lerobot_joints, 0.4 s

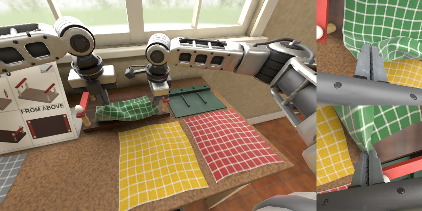R joints 90 37 -87 103 81 -90 -21, 474 -133 95, 18 -1 -98, 98 -6 18, 3. L joints 100 22 -92 92 89 -87 67, 484 46 136, 19 -1 -98, -6 -100 0, 2. Torso joints 308. Base. Head -18 42. Camera 119 -26 408, 71 -23 -67, -31 -95 0
{"right_j1.pos": 90.2, "right_j2.pos": 36.8, "right_j3.pos": -86.7, "right_j4.pos": 102.8, "right_j5.pos": 80.9, "right_j6.pos": -89.7, "right_j7.pos": -20.6, "right_grip.pos": 2, "left_j1.pos": 99.7, "left_j2.pos": 21.7, "left_j3.pos": -91.5, "left_j4.pos": 92.0, "left_j5.pos": 89.2, "left_j6.pos": -87.4, "left_j7.pos": 67.2, "left_grip.pos": 2, "t1.pos": 308.0, "forward.pos": 0.0, "left.pos": 0.0, "turn_left.pos": 0.0, "pan.pos": -18.0, "tilt.pos": 42.1}

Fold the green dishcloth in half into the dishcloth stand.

{"right_j1.pos": 89.7, "right_j2.pos": 37.1, "right_j3.pos": -86.6, "right_j4.pos": 102.9, "right_j5.pos": 81.4, "right_j6.pos": -89.5, "right_j7.pos": -20.7, "right_grip.pos": 5, "left_j1.pos": 99.3, "left_j2.pos": 22.0, "left_j3.pos": -91.5, "left_j4.pos": 92.5, "left_j5.pos": 89.4, "left_j6.pos": -87.4, "left_j7.pos": 67.3, "left_grip.pos": 0, "t1.pos": 308.0, "forward.pos": 0.0, "left.pos": 0.0, "turn_left.pos": 0.0, "pan.pos": -18.0, "tilt.pos": 42.0}
